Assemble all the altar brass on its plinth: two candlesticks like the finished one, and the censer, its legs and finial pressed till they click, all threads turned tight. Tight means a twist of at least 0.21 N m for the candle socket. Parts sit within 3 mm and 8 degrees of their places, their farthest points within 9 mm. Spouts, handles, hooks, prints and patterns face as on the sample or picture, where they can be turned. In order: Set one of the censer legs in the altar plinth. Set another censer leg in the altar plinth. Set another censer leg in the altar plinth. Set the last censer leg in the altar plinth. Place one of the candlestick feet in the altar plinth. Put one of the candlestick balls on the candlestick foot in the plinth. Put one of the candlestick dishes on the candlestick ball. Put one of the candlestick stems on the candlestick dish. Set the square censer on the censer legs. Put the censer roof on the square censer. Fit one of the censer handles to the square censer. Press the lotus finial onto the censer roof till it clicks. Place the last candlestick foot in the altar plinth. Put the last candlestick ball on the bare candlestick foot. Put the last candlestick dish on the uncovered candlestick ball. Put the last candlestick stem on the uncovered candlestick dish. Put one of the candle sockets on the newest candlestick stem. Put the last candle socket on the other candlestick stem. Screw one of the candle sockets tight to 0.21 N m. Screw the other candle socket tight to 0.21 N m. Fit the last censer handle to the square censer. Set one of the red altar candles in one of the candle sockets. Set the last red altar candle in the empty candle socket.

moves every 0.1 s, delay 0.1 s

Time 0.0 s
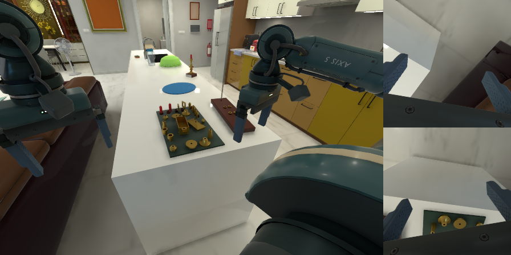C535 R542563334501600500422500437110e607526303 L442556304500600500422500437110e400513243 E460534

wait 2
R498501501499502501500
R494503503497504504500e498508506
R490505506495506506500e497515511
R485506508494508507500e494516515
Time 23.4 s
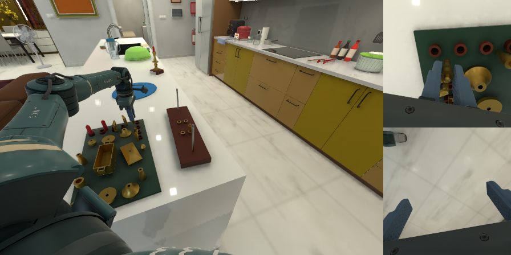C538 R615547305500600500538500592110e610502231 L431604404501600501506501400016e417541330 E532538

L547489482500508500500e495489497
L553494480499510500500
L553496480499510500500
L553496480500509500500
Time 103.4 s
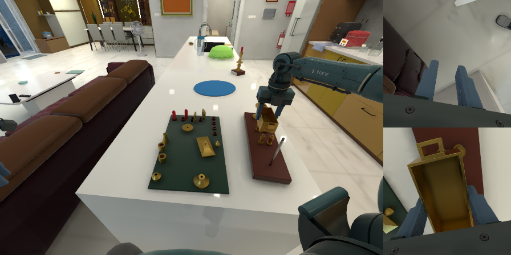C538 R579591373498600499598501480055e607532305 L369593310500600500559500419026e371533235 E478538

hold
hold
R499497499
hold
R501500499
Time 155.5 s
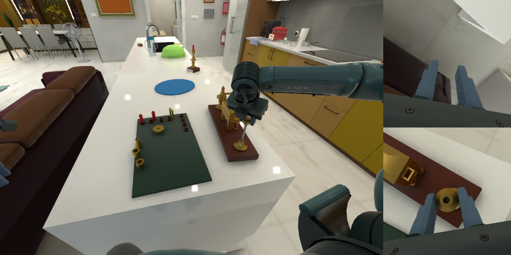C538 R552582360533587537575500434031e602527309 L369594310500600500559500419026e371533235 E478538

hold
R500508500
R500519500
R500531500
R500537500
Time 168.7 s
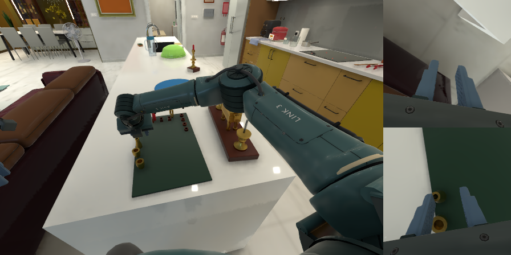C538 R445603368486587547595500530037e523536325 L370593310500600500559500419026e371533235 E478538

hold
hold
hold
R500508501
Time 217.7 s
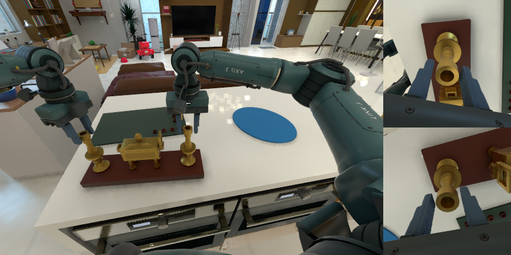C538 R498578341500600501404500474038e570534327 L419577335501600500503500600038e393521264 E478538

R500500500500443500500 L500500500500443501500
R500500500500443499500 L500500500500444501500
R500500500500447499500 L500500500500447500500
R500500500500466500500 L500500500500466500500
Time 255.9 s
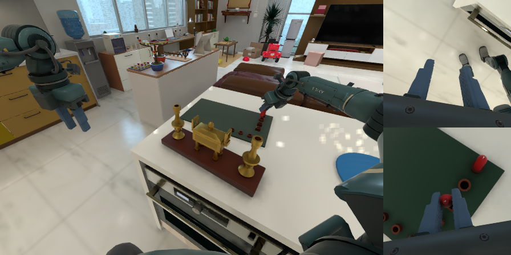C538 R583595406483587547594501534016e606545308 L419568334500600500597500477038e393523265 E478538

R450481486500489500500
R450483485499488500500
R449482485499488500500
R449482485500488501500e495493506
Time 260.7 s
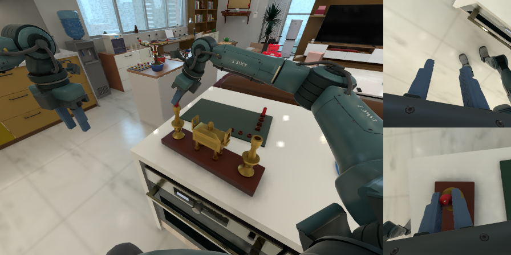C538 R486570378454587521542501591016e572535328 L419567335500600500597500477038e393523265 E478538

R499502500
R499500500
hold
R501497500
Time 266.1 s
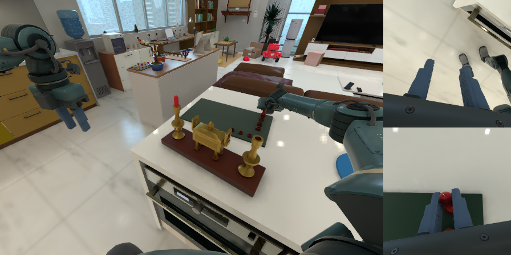C538 R603606426522567571596500470016e596551315 L419567334500600500597500477038e393523265 E478538

R473472484500490500500
R460479477500485500500
R452486472500483501500
R449489470499482501500
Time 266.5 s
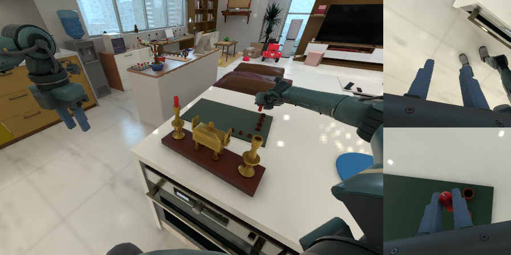C538 R588597418508567574599500489016e605546308 L419567334500600500597500477038e393523265 E478538

R449489470499481500500
R449489470500480500500
R455491473500483501500
R465493479500487501500
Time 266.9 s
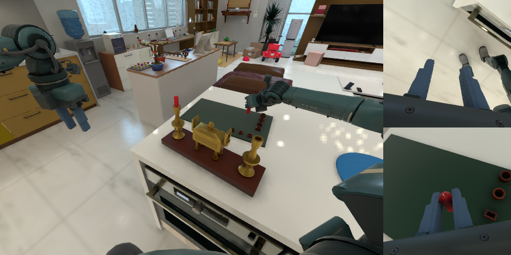C538 R567592406489567573599500515016e611545302 L419567334500600500597500477038e393523265 E478538

R478496487499492500500
R490499494499496500500
hold
R500500500
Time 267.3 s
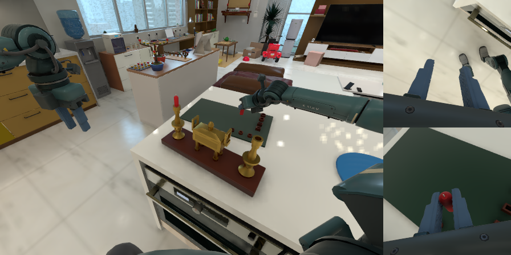C538 R561592402483568572597501523016e611545301 L419567334500600500597500477038e393523265 E478538

hold
B500501497
B499503488
B498505474
B497508460
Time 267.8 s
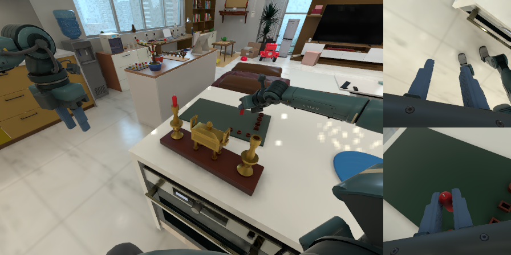C538 R561591402483568572597501522016e611545301 L419567334500600500597499477038e393523265 E478538

B497510448
B496512439
B496514431
B495515425
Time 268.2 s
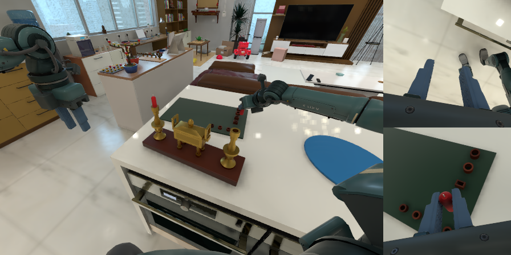C538 R561592402483568572597501523016e611545301 L419567334500600500597500477038e393523265 E478538

B495516423
B495516423
B495515425
B496514430
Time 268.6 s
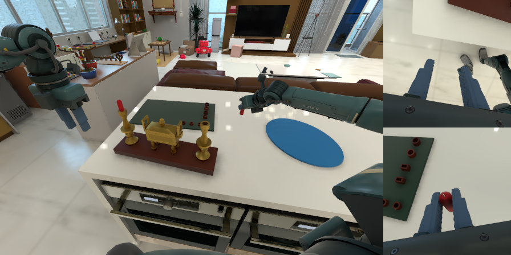C538 R561591402483568572597501523016e610545305 L419567334500600499597500477038e392523263 E478538

B496512439
B497510449
B497508460
B498505473
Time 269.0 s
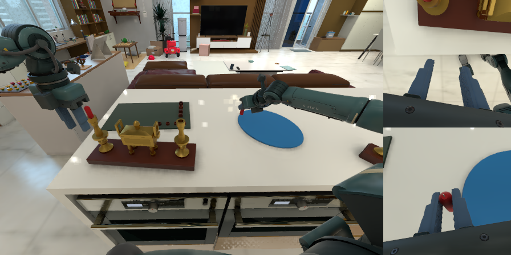C538 R561591402483568572597501523016e611545303 L419567334500600499597500477038e393523264 E478538

B499503486
hold
hold
hold
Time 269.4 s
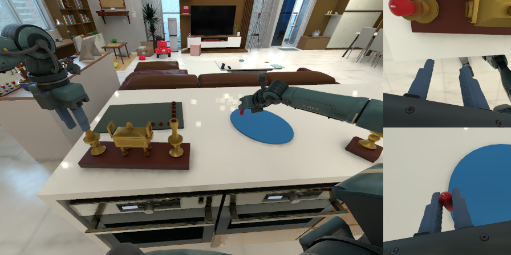C538 R561592402483568572597501523016e611545301 L419567334500600500597500477038e393523265 E478538

hold
R495491497500498500500
R488481492500496500500
R474477483500492500500
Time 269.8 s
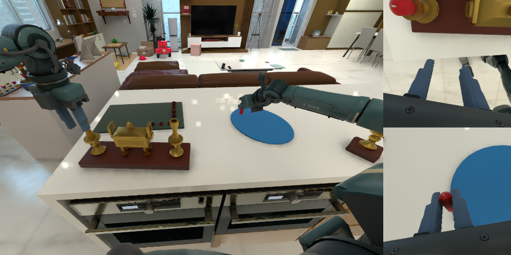C538 R559588401481568571597501525016e612544301 L419567334500600500597500477038e393523265 E478538

R461479475500487500500
R452481470500485500500
R451483469500484500500
R451483468500484501500
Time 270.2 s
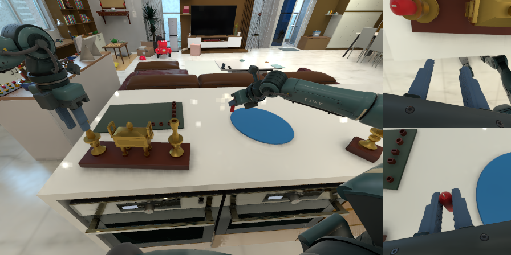C538 R540580389467568566590500544016e612543301 L419567334500600500597500477038e393523265 E478538

R452483469500484501500
R452483468499484500500e492494510 Le500500500
R452483468500484500500
R452483468500484500500
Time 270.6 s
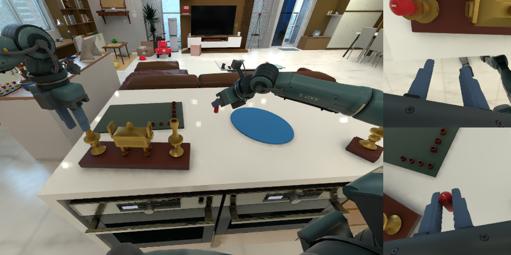C538 R517571374451567555575501566016e608541305 L419567334500600500597500477038e393523265 E478538

R452484468500484500500
R452483468500484500500
R453484468500484500500
R453484467500484500500e477490518
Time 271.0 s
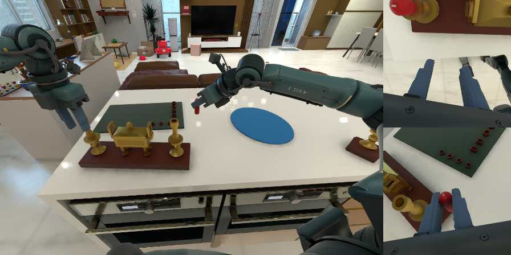C538 R497564361440568543558500581016e601540312 L419567334500600500597500477038e393523265 E478538

R457487469500485501500
R468496478500489501500
R481505487500493500500
R492506495
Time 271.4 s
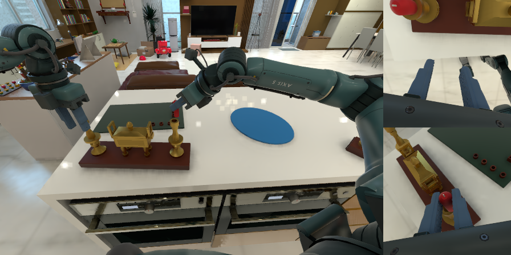C538 R485563353434567533546501589016e593538318 L419567334500600500597500477038e393523265 E478538

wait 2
R500500500
hold
R500502499
R500504499
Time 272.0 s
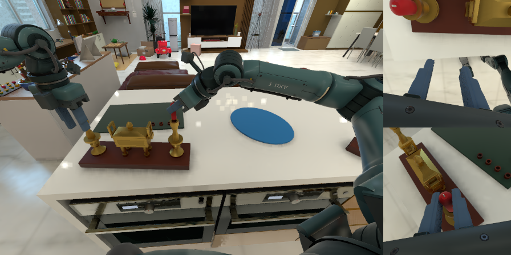C538 R485564353434567533546501589016e593538318 L419567334500600500597500477038e393523265 E478538

R500505500
R500505500499500500500
R500505500
R500505500
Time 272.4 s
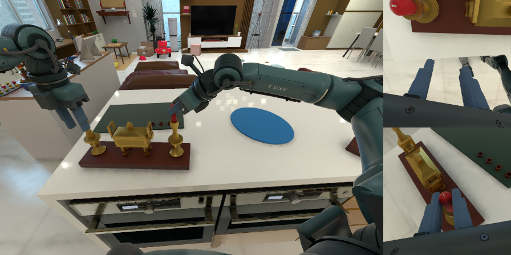C538 R485566353434568533546501589016e593539318 L419567334500600500597500477038e393523265 E478538

R500506500
R501507500
R501507500
R500507500
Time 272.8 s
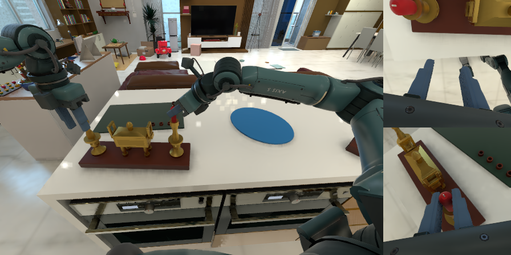C538 R485568353434567533546501589016e593540318 L419567335500600500597500477038e393523265 E478538

R500508500
R501509500
R501509500
R500509500
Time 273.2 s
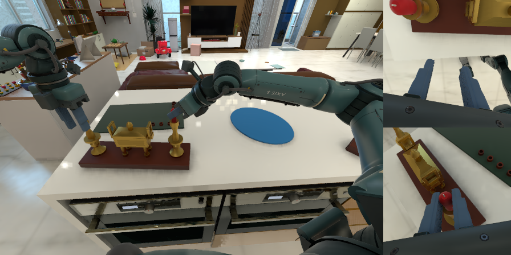C538 R485569353434567533546501589016e593541318 L419567335500600500597500477038e393523265 E478538

R500509500
R500510500
R501512500
R501514500
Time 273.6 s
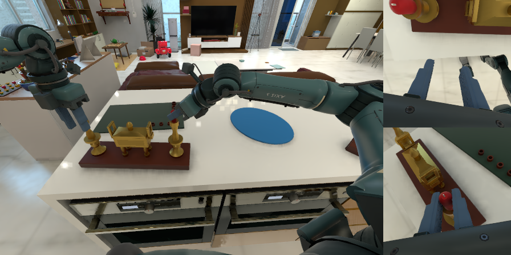C538 R485570353433566534546500589016e593541318 L419567335500600500597500477038e393523265 E478538

hold
hold
R500509500
R500504500498500497510
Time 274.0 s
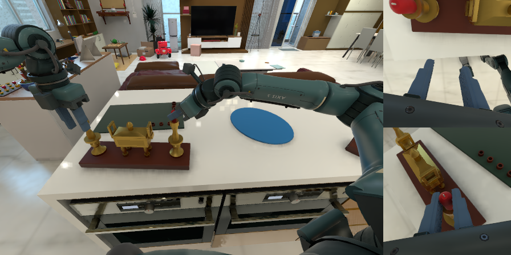C538 R485570353433566534546500589016e594541318 L419567335500600500597500477038e393523265 E478538

R500503500
R500502500499500499500
R500499500
R501498499 L499499498
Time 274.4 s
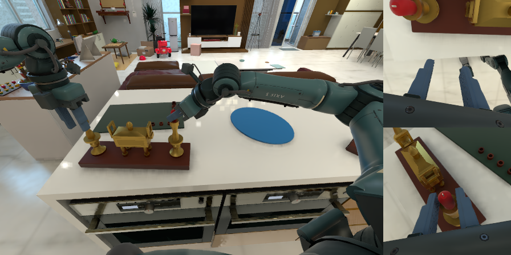C538 R485571352434568533546501589026e593541318 L419567334500600500597500477038e393523265 E478538

R506494498 L496496491
R512487495 L492490481
R516478492 L487483468
R518471492 L482478458
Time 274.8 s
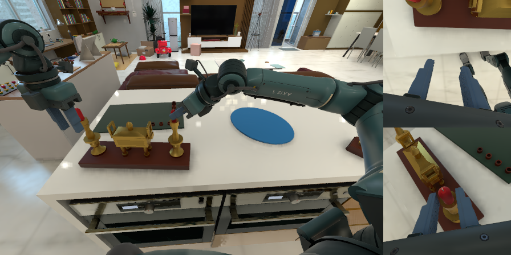C538 R489566350434568533546501589026e597540315 L416563327500600500597500477038e387521258 E478538

R525470501 L479477453
R533473511 L480477454
R540476518 L485481463
R543478520 L490487474
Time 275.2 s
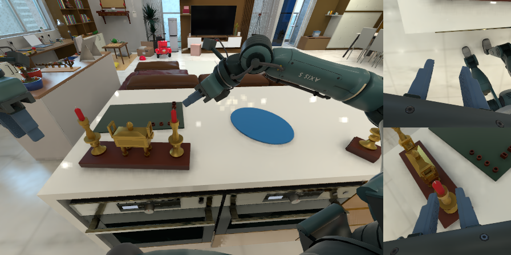C538 R502554353434567533546501589026e605538309 L408554309500600500597500477038e378519243 E478538

R537482517 L494494486
R526487512e511497488
R513494507
R505498503
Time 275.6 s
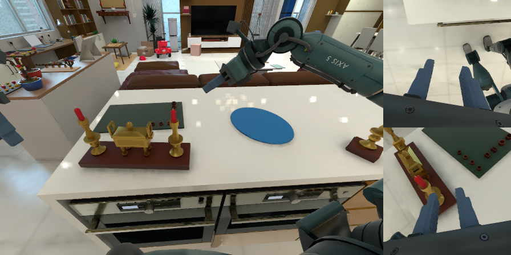C538 R514547359434567533545501589026e609536303 L407552305500600500597500477038e376519240 E478538

L500500500
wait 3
R499501500
hold
hold
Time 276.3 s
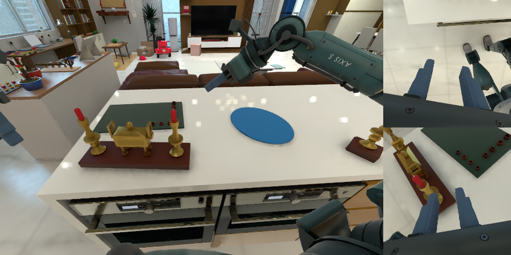C538 R514548359434567533545501589026e609536303 L407552305500600500597500477038e376519240 E478538

hold
hold
hold
hold
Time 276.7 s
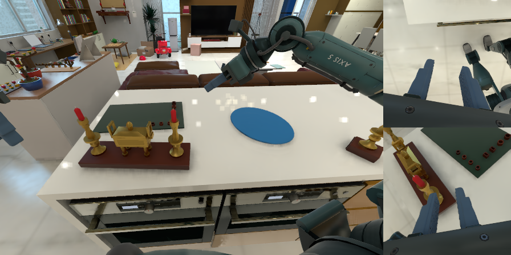C538 R514548359434567533545501589026e609536303 L407552305500600500597500477038e376519240 E478538

hold
hold
hold
hold
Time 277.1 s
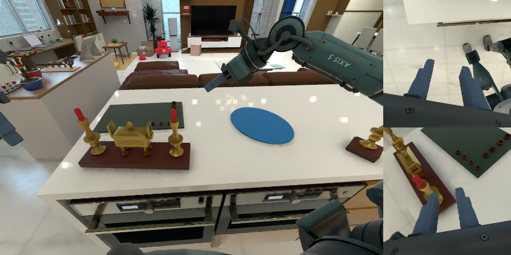C538 R514548359434567533545501589026e609536303 L407552305500600500597500477038e376519240 E478538

done
